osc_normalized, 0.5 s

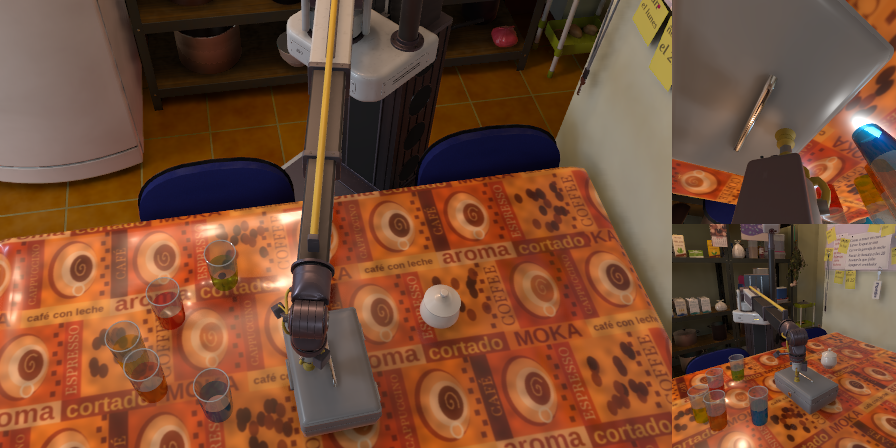R 751 607 82, 0 0 -100, 99 16 0, 0. Camera 1161 1041 1378, -44 -40 -81, -70 72 2

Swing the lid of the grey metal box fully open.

[-0.062, 0.041, 0.443, -0.451, -0.653, -0.001, 1.00]
